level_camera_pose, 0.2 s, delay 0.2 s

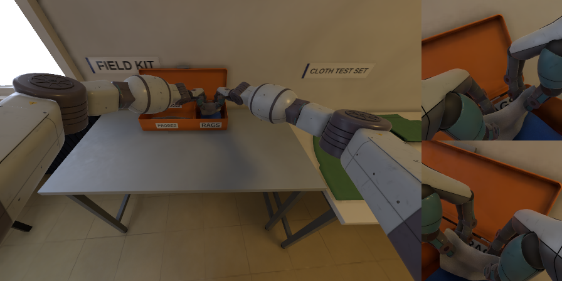R 39 516 829, -30 92 26, -18 -32 93, 0, tips 22 50 152, 31 70 153, 6 70 153. L -43 519 825, 29 92 25, -16 31 -94, 1, tips 22 -49 152, 29 -71 153, 5 -70 154. Base. Head 0 45. Camera 1447, 0 71 71, 100 0 0
R510629457470592526482468593000t500500500i500500500m500500500 L489630456529592525484531406001t500500500i500500500m500500500 B500500500 E500500

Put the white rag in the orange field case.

R510631455471593523482471594000t502517493i499488495m500495498 L488632454529593522484527405000t502482493i500512496m501506497
